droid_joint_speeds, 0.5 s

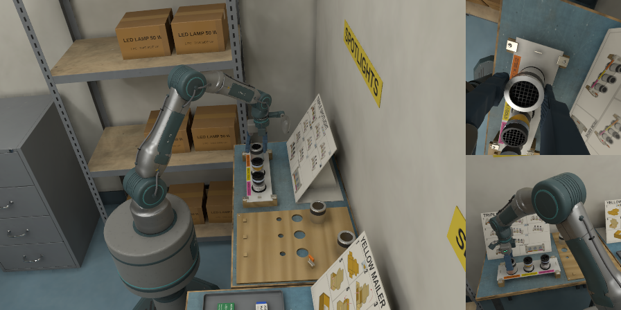R joints -35 32 97 -1 52 130, 494 327 90, 0 -1 -100, 100 -8 0, 59. Torso joints 101. Base. Camera 389 -1159 1183, -2 80 -60, 99 -5 -10

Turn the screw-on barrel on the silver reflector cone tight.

[0.00, -0.01, 0.01, -0.01, -0.02, -0.03, 0.17, 0.000, 0.000, 0.000, 0.000]
